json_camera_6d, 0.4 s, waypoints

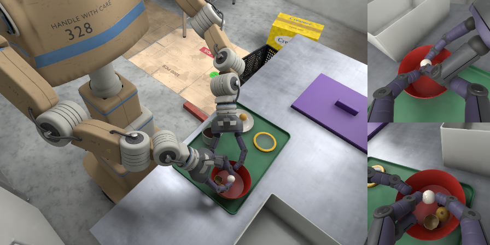R 133 161 710, 75 42 50, -28 90 -34, 16, tips 0 -17 146, 0 16 146. L 132 125 720, 4 100 0, -99 4 14, 26, tips 0 22 146, 0 -21 147. Base. Camera 734, 1 -57 -82
{"right": {"position": [0.133, 0.161, 0.710], "rotation": [0.596, -0.120, -0.794, -0.277, 0.897, -0.344], "gripper": 0.016, "thumb": [0.000, -0.017, 0.146], "index": [0.000, 0.016, 0.146]}, "left": {"position": [0.132, 0.125, 0.720], "rotation": [-0.137, 0.007, -0.990, -0.990, 0.043, 0.138], "gripper": 0.026, "thumb": [0.000, 0.022, 0.146], "index": [0.000, -0.021, 0.147]}, "base": [0.000, 0.000, 0.000]}

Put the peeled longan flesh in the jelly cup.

{"right": {"position": [0.130, 0.142, 0.695], "rotation": [0.600, -0.131, -0.789, -0.269, 0.896, -0.354], "gripper": 0.001, "thumb": [0.000, -0.012, 0.144], "index": [0.000, 0.011, 0.145]}, "left": {"position": [0.154, 0.030, 0.758], "rotation": [-0.181, 0.036, -0.983, -0.981, -0.080, 0.178], "gripper": 0.026, "thumb": [0.000, 0.022, 0.146], "index": [0.000, -0.021, 0.147]}, "base": [0.000, 0.000, 0.000]}
